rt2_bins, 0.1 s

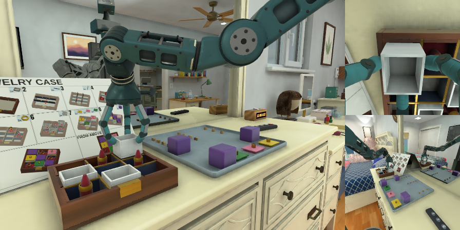R 488 376 97, 0 0 -100, -88 48 0, 60, tips 0 -38 152, 34 20 152, -32 19 152. Base. Camera -12 586 238, 79 -59 -15, -60 -80 -2

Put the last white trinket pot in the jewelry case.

0 128 128 123 128 128 128 178 128 128 128 128 128 128 128 128 128 128 128 128
